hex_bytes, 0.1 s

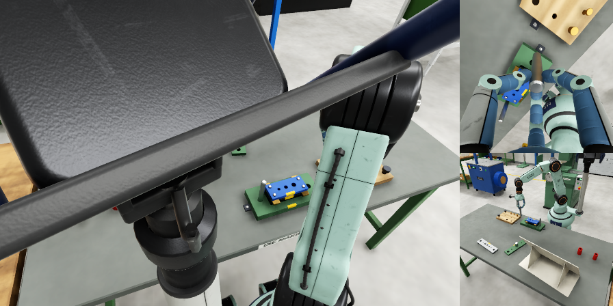R 334 569 568, 1 100 1, 39 1 -92, 14, tips 0 -16 146, 13 9 145, -11 6 145. Base. Camera 759, 2 73 69, 100 -3 0

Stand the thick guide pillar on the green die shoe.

767835841800800800FFE800800800800800800800800800800800800
